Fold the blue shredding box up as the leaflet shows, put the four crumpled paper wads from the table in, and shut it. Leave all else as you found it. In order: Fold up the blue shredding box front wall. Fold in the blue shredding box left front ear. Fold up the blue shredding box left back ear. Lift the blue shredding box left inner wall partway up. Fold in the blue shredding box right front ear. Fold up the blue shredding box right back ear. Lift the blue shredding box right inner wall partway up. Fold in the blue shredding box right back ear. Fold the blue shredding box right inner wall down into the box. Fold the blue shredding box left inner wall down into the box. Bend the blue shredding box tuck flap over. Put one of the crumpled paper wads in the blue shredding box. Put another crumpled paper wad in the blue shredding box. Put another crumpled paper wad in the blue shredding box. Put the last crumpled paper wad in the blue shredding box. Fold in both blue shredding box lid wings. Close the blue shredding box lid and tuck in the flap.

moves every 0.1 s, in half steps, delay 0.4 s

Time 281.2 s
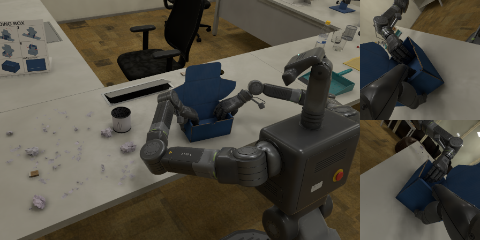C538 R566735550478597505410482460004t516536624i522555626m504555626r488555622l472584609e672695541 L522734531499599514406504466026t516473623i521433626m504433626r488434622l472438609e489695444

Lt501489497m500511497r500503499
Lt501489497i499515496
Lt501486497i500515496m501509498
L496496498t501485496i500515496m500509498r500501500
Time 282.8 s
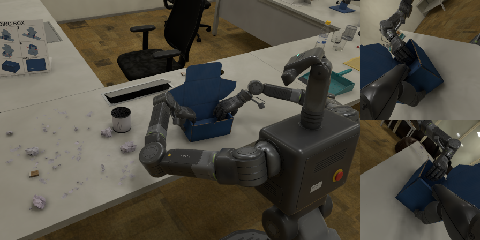C538 R566735550478597505410482460004t516536624i522555626m504555626r488555622l472584609e672695541 L521733531506598517407512466004t516466623i522448626m504447626r488441621l472440609e489696442

Lt502485495
Lt504473489i499513494m501507496r500501500l500502500
Lt505463481i498520490m501511494r500503499l500503499
Lt505463481i498520490
Lt505462481i496522490m502513494l500502500
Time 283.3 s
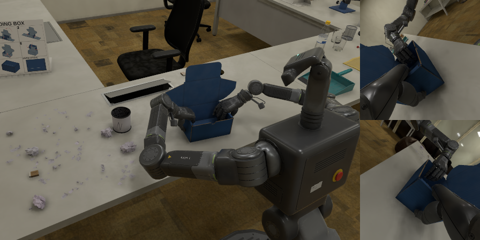C538 R566735550478597505410482460004t516536624i522555626m504555626r488555622l472584609e672695541 L521733531511598519407517467005t515468624i521449626m503448626r488441621l472439609e489698441

Lr500502500l500501500
Li497523489m501513493
L506498499t505464482l500501500
hold
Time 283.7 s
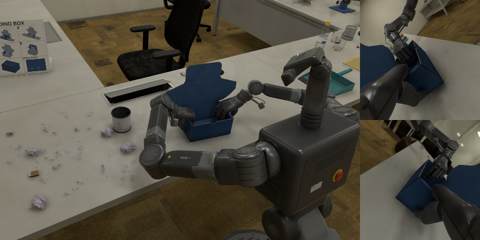C538 R566735550478597505410482460004t516536624i522555626m504555626r488555622l472584609e672695541 L521733531511598519407517467003t515466623i522449626m502448626r488444620l473442609e489698441

hold
L504500500r500502500l500501500
L504504500e500496500
L504512500
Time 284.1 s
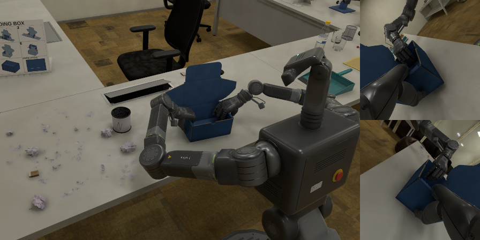C538 R566735550478597505410482460004t516536624i522555626m504555626r488555622l472584609e672695541 L521733531511598519407517467003t515467623i521449626m502449626r488445620l473443609e489698441

L504522500
L504528500
L504534500t505464482i497524488m504513493r501503499l500501500
L504534500
hold
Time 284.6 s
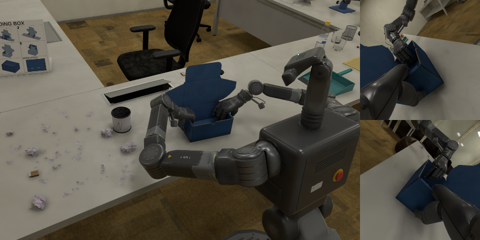C538 R566735550478597506410482460004t516536624i522555626m504555626r488555622l472584609e672695541 L521734531511597519407517468003t515467623i521449626m501449626r487446620l473444609e489697441

hold
Lt503477492i498514494m503508496r500501500l500501500
Lt500496499i500502499m501501499r500501500l500501500
Lt500501500i501499500m499499500r500499500l500499500
Lt501501500i504499500m499499500r500498500l500498500
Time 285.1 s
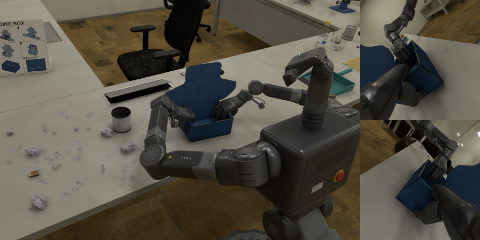C538 R566735550478597505410482460004t516536624i522555626m504555626r488555622l472584609e672695541 L521734531511597520407517468003t514467623i521450626m501449626r488447620l473444609e489698441

Lt501500499i501497500m499497500r500497500l500496500
Lt501500500m499497500r500496500l500496500
Lt501501499i500496500m499496499l500496500
Lm499497500r500499500
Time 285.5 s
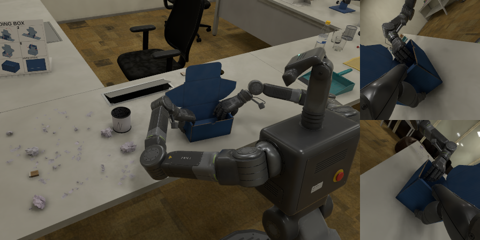C538 R566735550478597505410482460004t516536624i522555626m504555626r488555622l472584609e672695541 L522736531511598519407517468007t513471624i520449625m502449626r488446620l472444609e489699441

Lt501501499m500498500
hold
Rt503524490r500492495l500499500
Lt500499500
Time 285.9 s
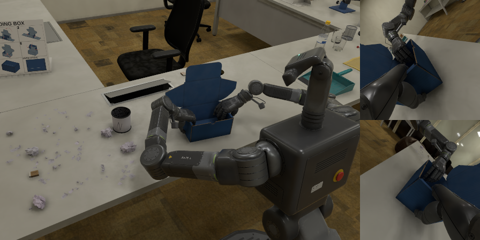C538 R566735550478597505410482460004t516536624i522555626m504555626r488555622l472584609e672695541 L522736531511598519407517467013t514473623i521445625m501445625r487442620l473439609e490699442

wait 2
L495502499500502500500t501498502i500495500m503495500r500496501l500498500
L493492500500504500500t501497502
L491490501t501496501
L492494498t500495500
L495508496t500497500
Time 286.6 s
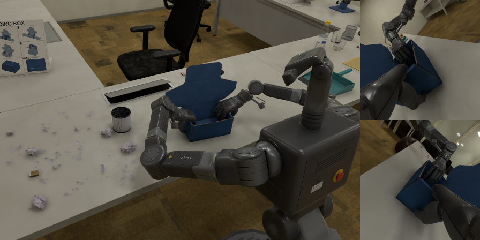C538 R566735550478597505410482460004t516536624i522555626m504555625r487554621l472583609e672695541 L522736531511598519407517467014t514473623i521444625m501444626r487442621l472439609e490699442

L498520497
L499528498
L498534497
L498534497
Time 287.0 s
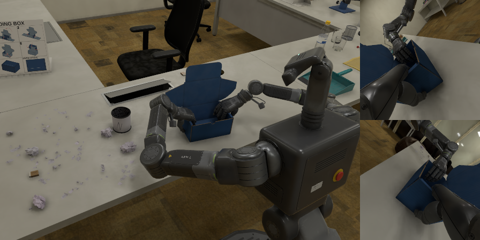C538 R566735550478597505410482460004t516536624i522555626m504555625r487554621l472583609e672695541 L520735531511598519406517469015t515468624i521439625m504439626r487439621l472437609e490698442

hold
Lt500499500
hold
hold
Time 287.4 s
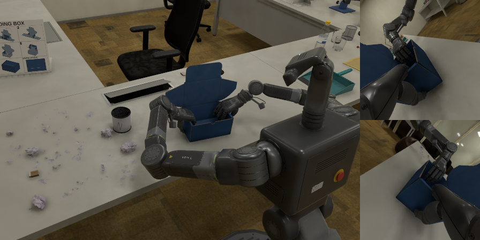C538 R566735550478597505410482460004t516536624i522555626m504555625r487554621l472583609e672695541 L520736531512597519407518469014t515468625i521439625m504439626r487439621l472437609e490699442

R503510501t501513496i499492497m500496498r501496498 L498522497t500504500i500495500m500495500r500494500l500494500
R503506501t501500500i500499500m500499500r500499500 L498514497t500508499i500492500m500492500r500492500l500492500
R503500501t500499500i500501500m500501500r500501500l500501500 L496512498
R503488501t500499500i500502500m500502500r500502500l500502500 Lt500504500m500497500
R502448496505504490500t500498499i500502499m500502499r500502499l500502500 Li500499500
R499406491507510481500i500502499m500502499r500502499l500502500e484436524
R497382488509516480500t500492500i500509499m500510499r500509500l500507499e478422525 Lt500499500
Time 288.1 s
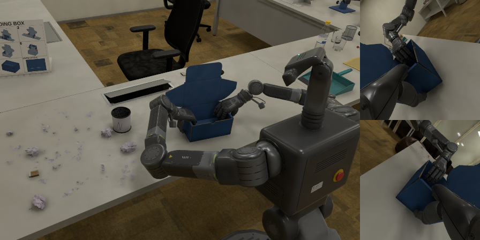C538 R566735550478598505410482460006t516535624i522556626m504555626r487555621l472583609e672695541 L520735531512598518407517469025t515473624i521433625m504433626r487432621l472430609e490699442

R498386485507522484500t499490500i499513499m500511500r500508500l500508498e478430518
R494406487502528496500t499493501i499509500r500508500l501505499e489450509
R492430491498534508500t500498500i500503500r501507500l501500500
R491444494495536515500i500499501r501505500l501498501
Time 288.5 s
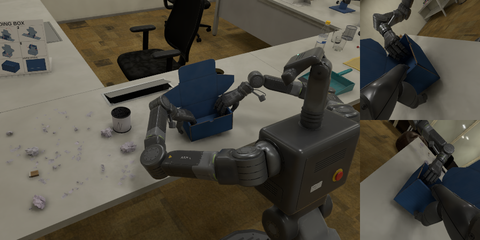C538 R567723549487599510407492464012t516532624i522559625m504559625r487559621l471587609e670689543 L520737531512598518407517469030t515476624i521431626m504431626r487431621l472429609e490699442

R490446492495536515500t500501500r501501500l501497501
R489446490495538515500i500499500l500496501
R489448490498538515500r500498500l500499500
R489448493498536515500l500497500
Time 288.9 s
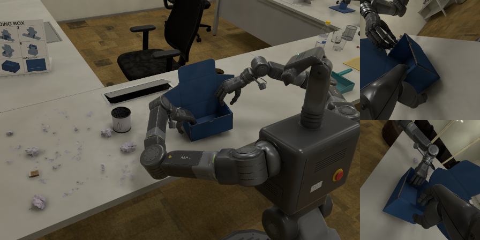C538 R565705547490599513401493485030t515525624i521570625m504569625r487570621l472593608e668677546 L520736531512598518407517469029t515475624i521431626m504431626r487431621l472429609e490699442

R488446491496536516500l500496500
R489450490495536515500l499497500
R489448490495538515500l500496500
R489448493497538514500l500495500
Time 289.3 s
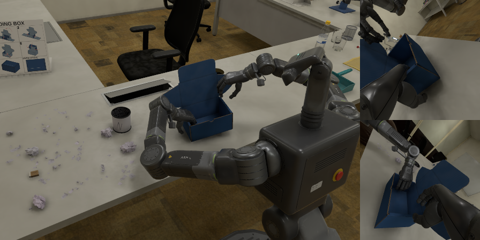C538 R563693546483598514402481512028t515525624i521568625m504569625r488569621l472589609e669674546 L520736531512598518407517469029t515475624i521431626m504431626r487431621l472429609e490699442

R487446494497538514500l500494500
R485448498498538513500l500495500e460464503
R479446501502538511500l500496500e450460502
R474444507504538507500l500496500
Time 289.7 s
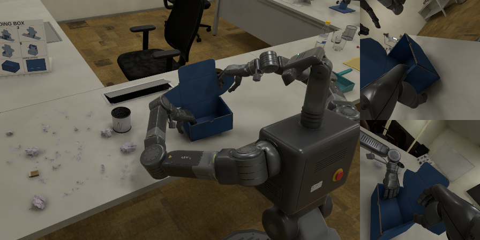C538 R560682545476596516412472538029t515525624i521569625m504569625r488569621l472583609e666671547 L520736531512598518407517469029t515475624i521431626m504431626r487431621l472429609e490699442

R470444511503538505500l500495500
R469444514505540504500l500495500
R470444516505540504500
R469446519508540505500
